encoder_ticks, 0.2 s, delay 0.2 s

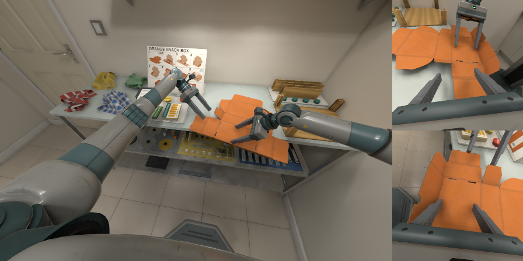R joints 75 49 -88 111 -98 48 -19, 612 -115 868, 23 56 -80, 97 -22 13, 92. L joints 66 15 -45 47 -81 98 -70, 716 58 902, -29 -72 -62, -96 21 21, 100. Torso joints 674. Base. Head 10 48. Camera 132 13 1398, 66 12 -74, 17 -98 0
2905,2605,1044,3312,930,2590,1831,92,2797,2223,1538,2584,1122,3159,1252,100,674,0,0,2048,2163,2594

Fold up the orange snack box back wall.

2865,2632,1042,3380,736,2530,1906,92,2802,2219,1535,2574,1119,3162,1251,100,673,0,0,2048,2164,2593
